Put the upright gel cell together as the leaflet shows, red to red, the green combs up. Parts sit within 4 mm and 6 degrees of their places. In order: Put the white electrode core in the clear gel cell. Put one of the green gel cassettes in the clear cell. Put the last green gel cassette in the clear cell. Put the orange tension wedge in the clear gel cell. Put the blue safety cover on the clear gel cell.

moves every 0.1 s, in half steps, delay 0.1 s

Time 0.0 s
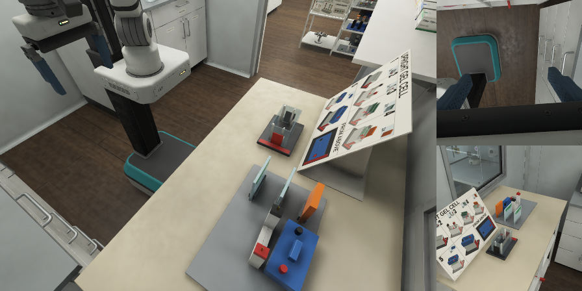C549 R432560356500600501449501414110e426476444

hold
B503500500
B512500500
B522500500
B531500500
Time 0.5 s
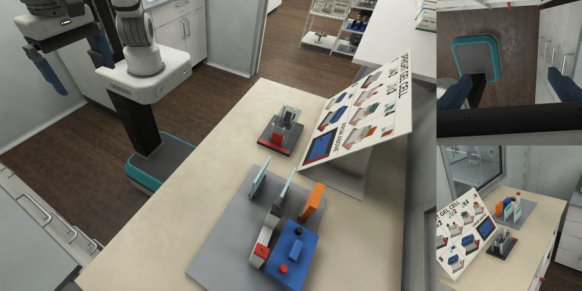C549 R435560354501600501449501414110e428476443

B538500501
B543500501
B545500501
B543500501
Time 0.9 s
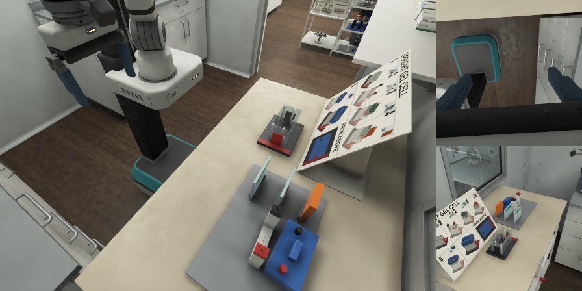C549 R450560345500600501449501414110e442476435

B537500501
B529500501
B520500501
hold
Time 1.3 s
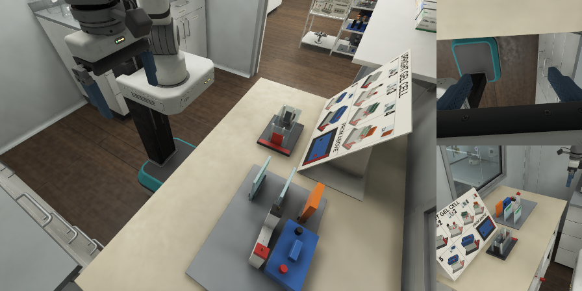C549 R463560337500600501449501414110e455476426

hold
hold
hold
hold
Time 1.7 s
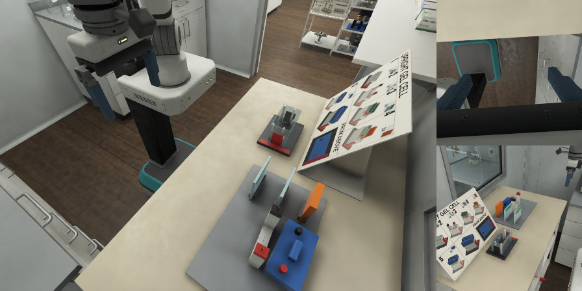C549 R464560337500600501449501414110e457476425

hold
hold
hold
R509504491500500500460 B500500500
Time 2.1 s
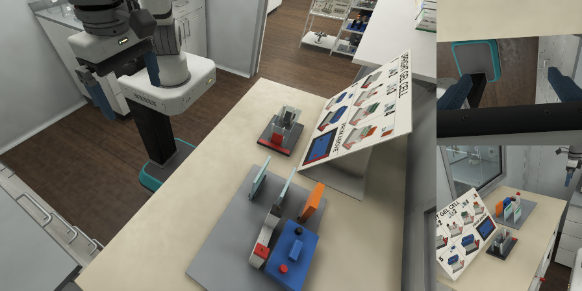C549 R464560337500600501449501414110e457476425

R518512482500500500460
R537522464500500500460
R554530451500500500460
R565536440500500500460
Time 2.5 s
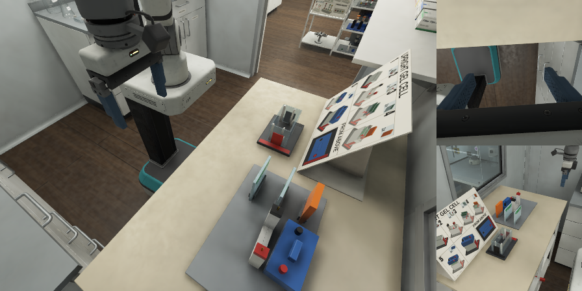C549 R470563331500600501449501414095e459477420

R568540435500498500460
R570540435498498500460
R570540435498500498464
R570540433
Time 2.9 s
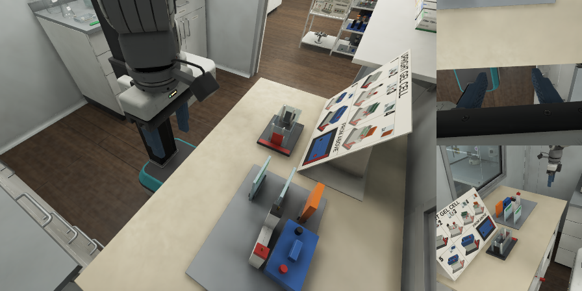C549 R485572318500600501450501414059e465483405

R568542433
R570542433498498500500
R570540433
R570540433
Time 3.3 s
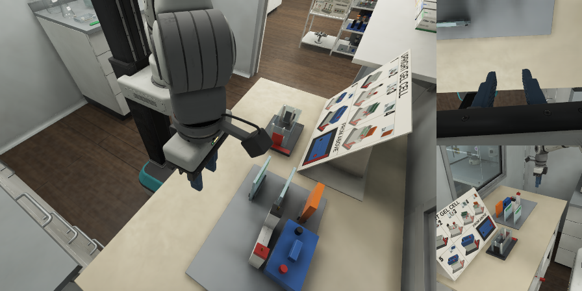C549 R500581303500600501450500413037e473493389

R568540433
R568540433
R568540435
R563542440
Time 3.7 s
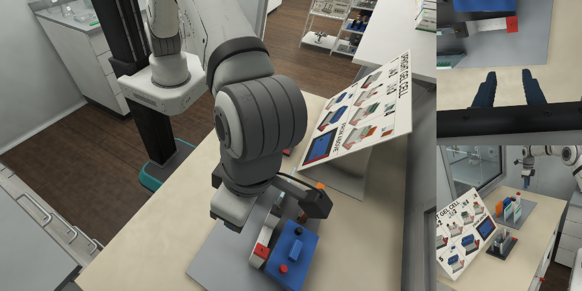C549 R515589289500600501450500413037e482508374

R555542449
R537534464
R518524482
R505512493498498498500
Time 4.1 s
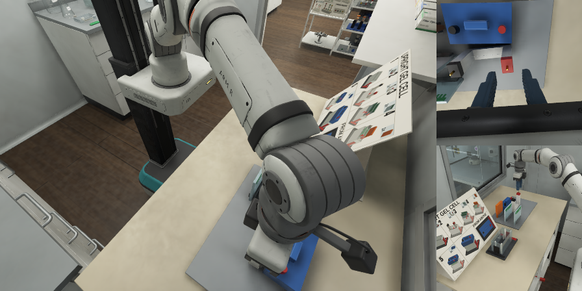C549 R526598279500600501450500413037e490526364

hold
R500498500500500500500
hold
R500500500
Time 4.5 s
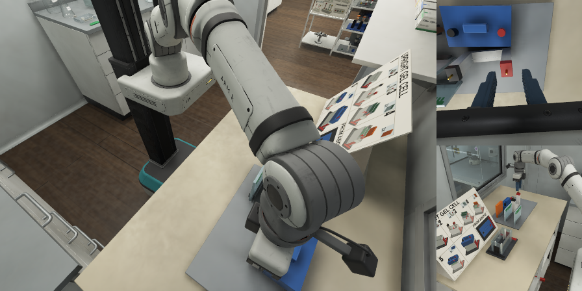C549 R526599279500600500451500413037e490528363

R500502500
R499510506
R499520510
R499536508
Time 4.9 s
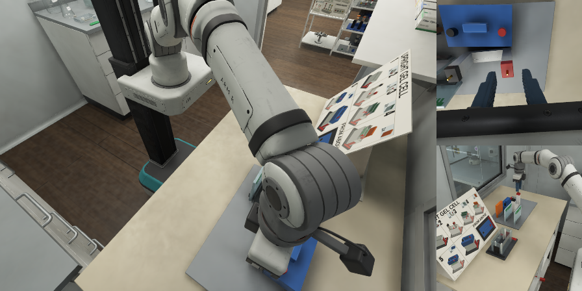C549 R526600279500600500451500413037e490528363

R500550504
R500548500
R500534500
R498516502
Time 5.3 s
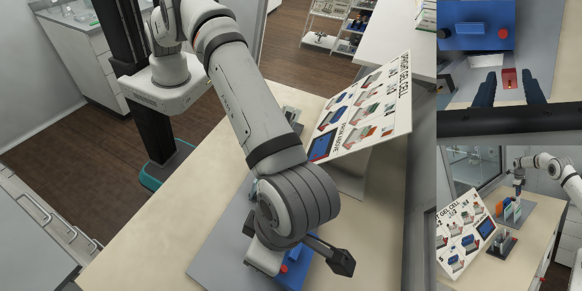C549 R526610280500600500451500413037e491529363

hold
hold
R500498500500498500473
hold
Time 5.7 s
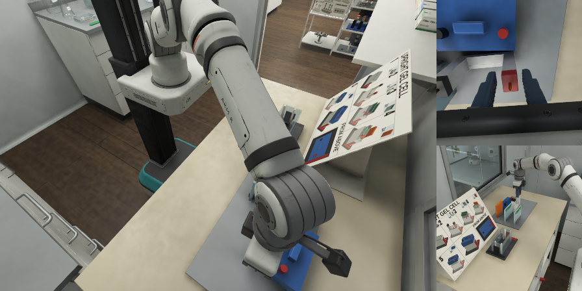C549 R526611280500600500451500413037e491529363

R500500500
hold
hold
hold
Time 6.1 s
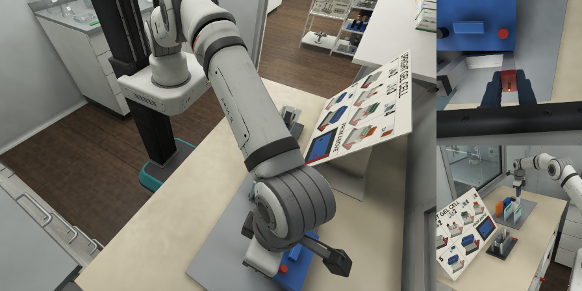C549 R526611280500600500452500413020e491529363

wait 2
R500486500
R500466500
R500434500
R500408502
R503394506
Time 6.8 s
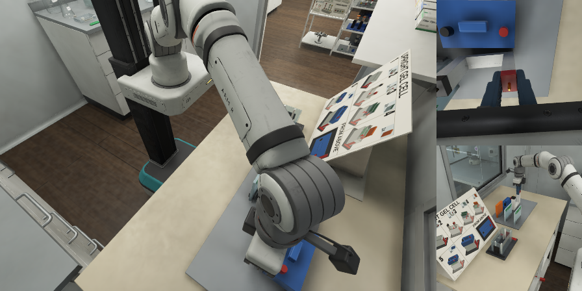C549 R526601280500600500452500413020e490526365

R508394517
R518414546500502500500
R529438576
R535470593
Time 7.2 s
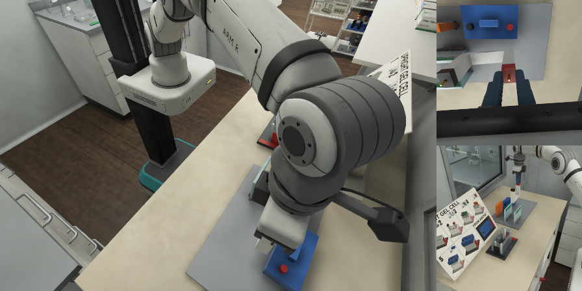C549 R528583285500600500451500413009e490518370

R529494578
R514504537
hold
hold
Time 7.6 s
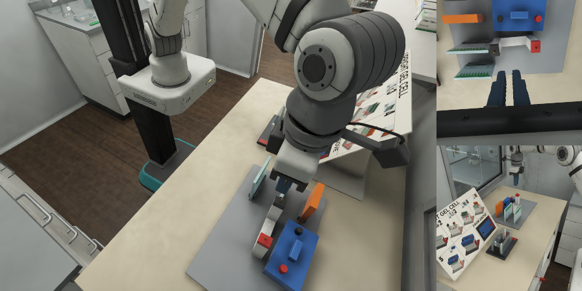C549 R534579300500600499451499413009e490505381

hold
R497508494500500500528
R492518483
R487536465
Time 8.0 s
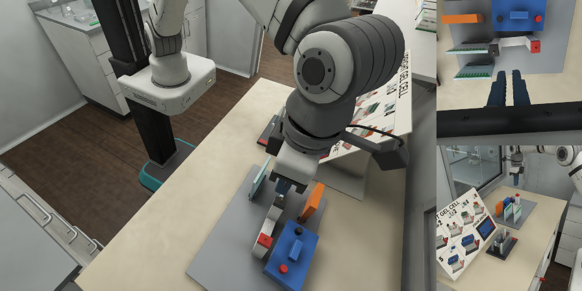C549 R533580299500600500451500413009e490506380

R481550452
R481560448
R482558454
R487544469
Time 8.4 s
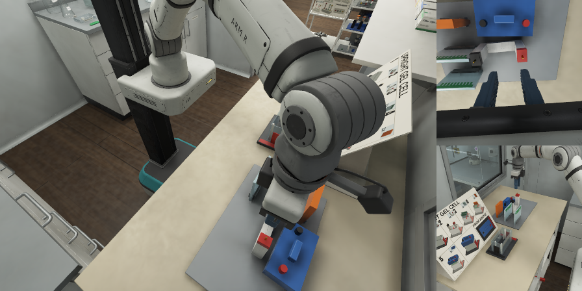C549 R530590290500600500451500413037e491515372

R495528484
R497514494
hold
hold
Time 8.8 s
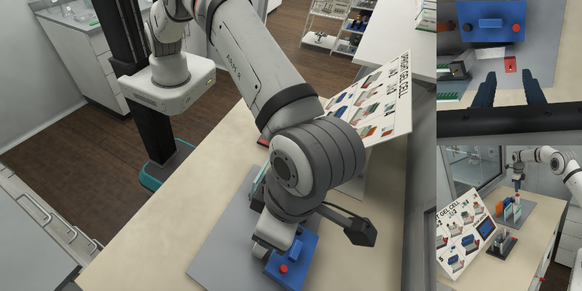C549 R528597285500600500451500413037e491520368

hold
R500514500
R500530500
R500546500
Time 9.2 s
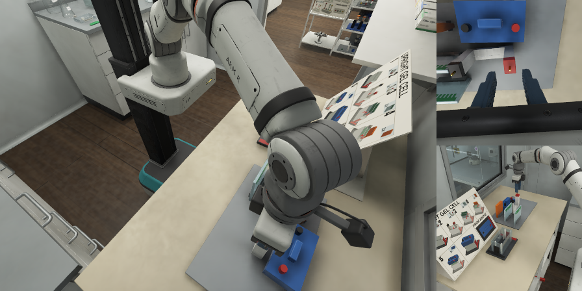C549 R528599285500600500451500413037e491521368

R500552500
R500548500
R500534500
R500518500
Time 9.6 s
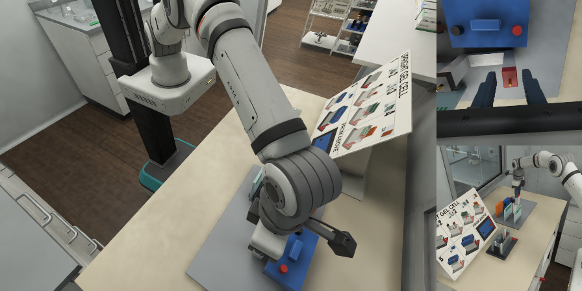C549 R528610285500600500451500413037e491524366

hold
R500500500
R500500500500500498472
hold
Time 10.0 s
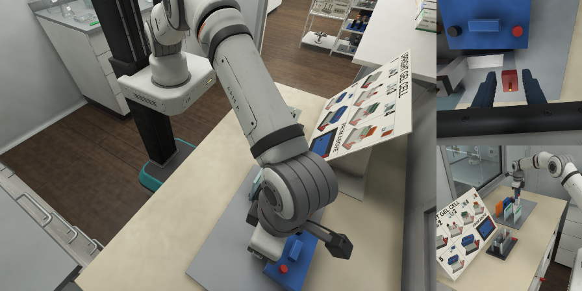C549 R528611285500600500451500413037e492525366

hold
hold
hold
hold
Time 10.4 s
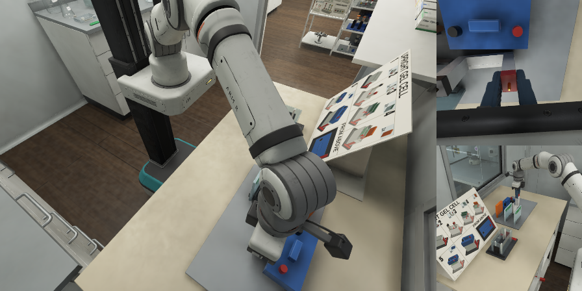C549 R528611285501600500451500413020e491525366

hold
hold
R500484500
R500466500
R500438502
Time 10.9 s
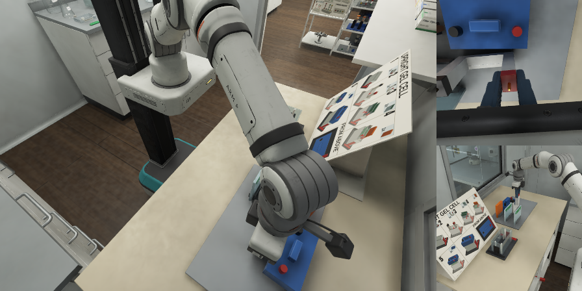C549 R528608285500600500451500413020e491524366

R498414502
R500396500
R500392500
R502392504
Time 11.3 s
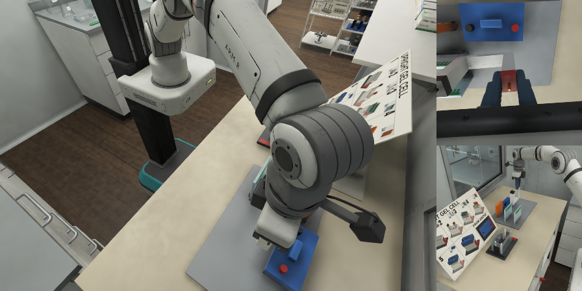C549 R528590285501600500451500413020e490519369

R503396514
R512418541500502500500
R521450572
R529482594
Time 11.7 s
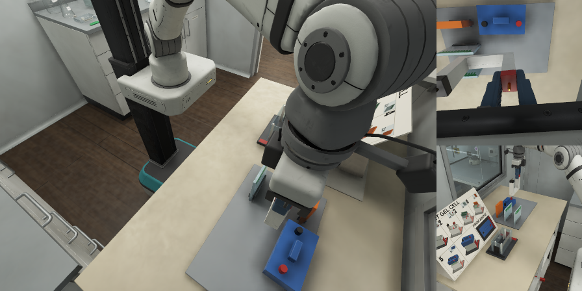C549 R530571291500600499450500413020e489513373

R529506600
R530518602502502500500
R532520603
R532518603
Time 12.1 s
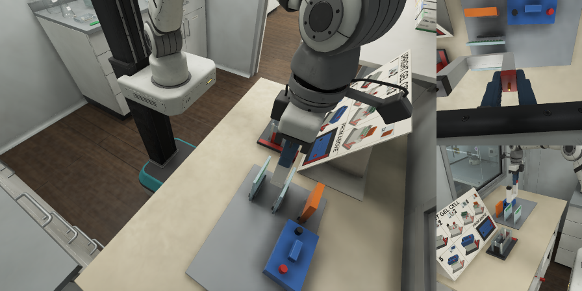C549 R537573313500600499449499414020e489498389

R530518604
R530518602
R530518602502502498500
R530518604
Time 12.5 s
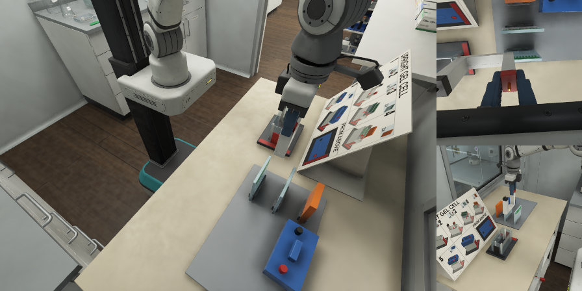C549 R543577336500600499449499414020e489489403

R530518604
R532520603500500500500
R532520601
R529520594502502500500
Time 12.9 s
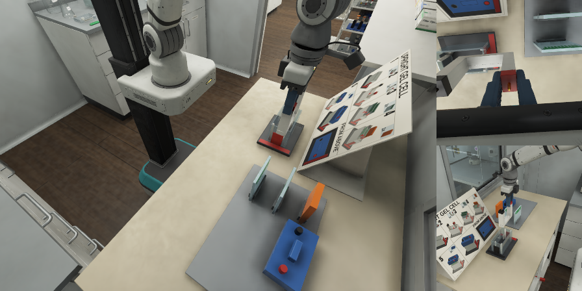C549 R550582358500600499448499415020e488484415

R524522584
R518524559
R509520531
R503512512
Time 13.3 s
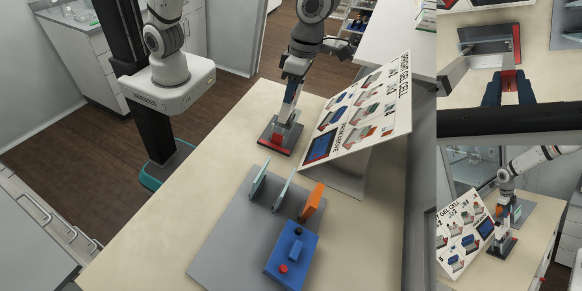C549 R554587374500600499447499415020e489482421

R500502502500500498500
R500498500
hold
R500500500
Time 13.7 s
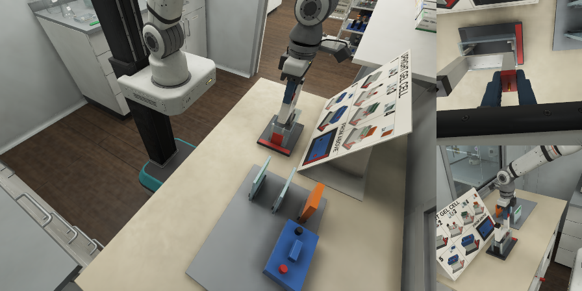C549 R555588375501600499447500415020e489482422

R498504500
R494506499
R494508499502498500500
R496508500
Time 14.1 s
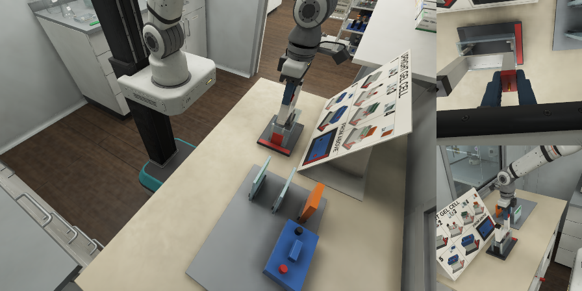C549 R554590375501600499448500415020e489482421

R500508500
R500508500
R500510500
R500508500
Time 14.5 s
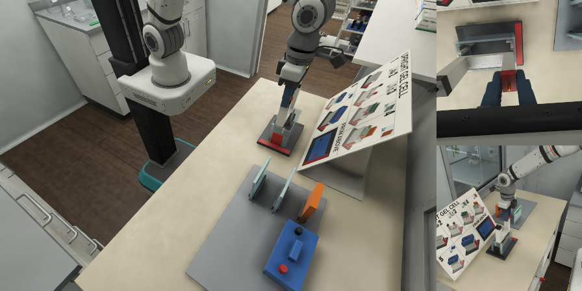C549 R554592374501600500448500415020e490483421

hold
hold
hold
R500510500
R500524502
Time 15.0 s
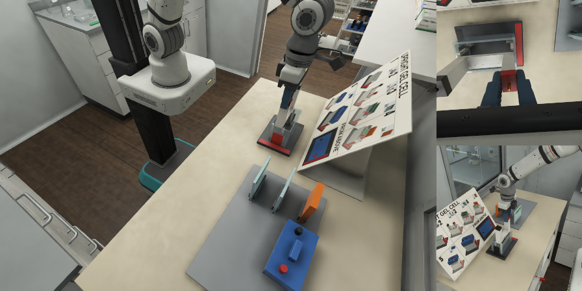C549 R554592374501600500448500415020e491483420

R500540502
R498552502
R498556500
R498550500
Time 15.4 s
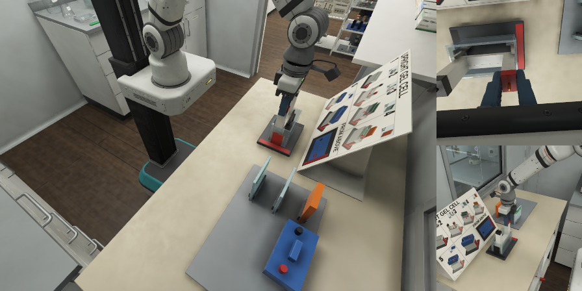C549 R554601375501600499448500415020e494485418

R498536502
R498520502
R498508502
hold
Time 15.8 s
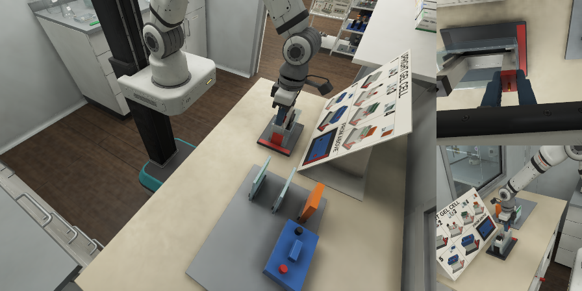C549 R554610374501600499448500415020e498488415

hold
R500498500500500500500
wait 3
R500500500500500500515
R500500500500500500513
hold
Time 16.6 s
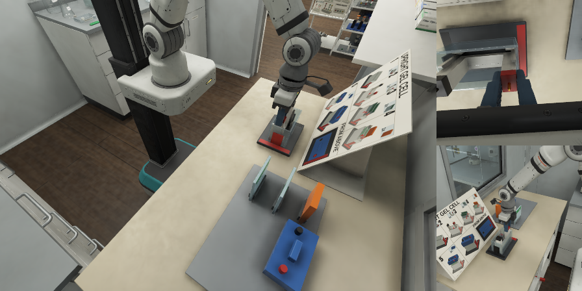C549 R554610374501600499448500415020e498488415

hold
hold
hold
R498488500
R498472500
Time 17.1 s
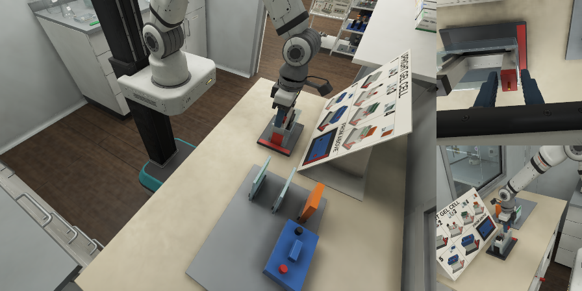C549 R554610374501600499448500415033e498488415

R498446500
R498426498500496500491
R490426481500484502500
R482438460500470502500
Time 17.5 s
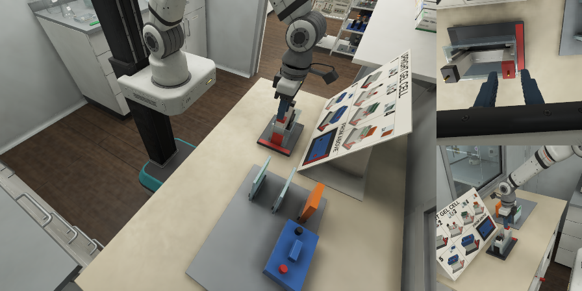C549 R554599374501600499449500414033e493485418

R477466444500454502500
R472492440500442502500
R472508440500436500500
R472510440500436500500
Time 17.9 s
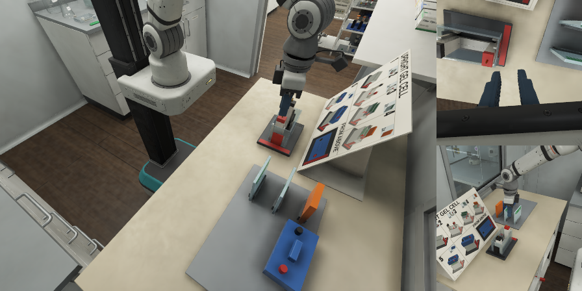C549 R549591364501600500479500402024e489484416

R472510440500436502500
R472510440498436502500
R472512442498436502500
R472510442500434500500
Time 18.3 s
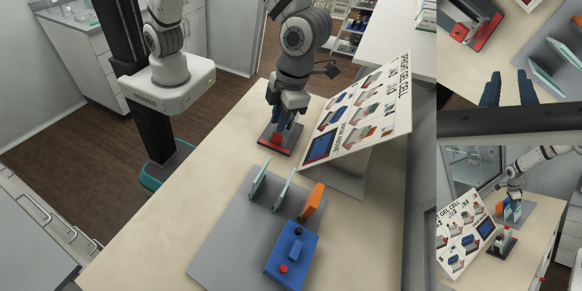C549 R543593350500600501528500404024e489487409

R472510440500434500500
R472512440498438502500
R472516438498444502500
R472520438498454500500
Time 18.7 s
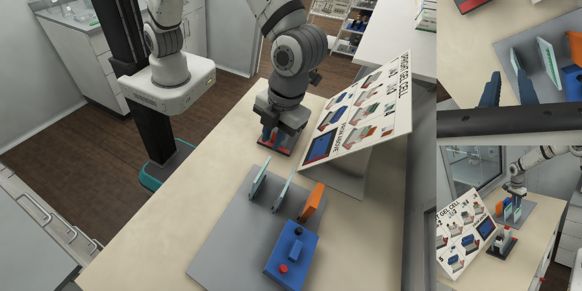C549 R537595337500600501569501428024e489490401

R478520454500472500500
R488518477500490500500
R497512492498498500500
hold
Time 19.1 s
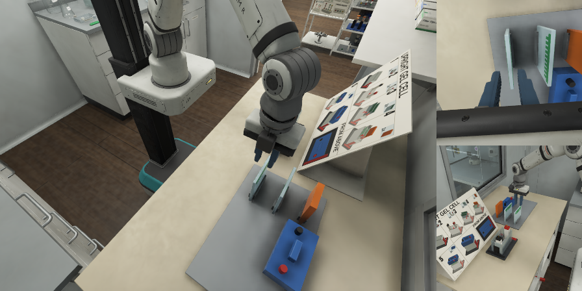C549 R533600328500600501584501446024e489494394

hold
R498498500
hold
hold
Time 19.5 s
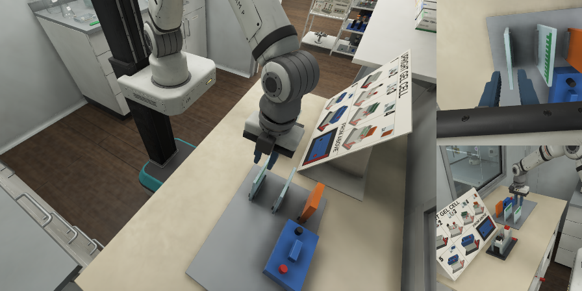C549 R532600327500600500584500446024e489494394

R500510498
R500524498
R500538498
R498546498
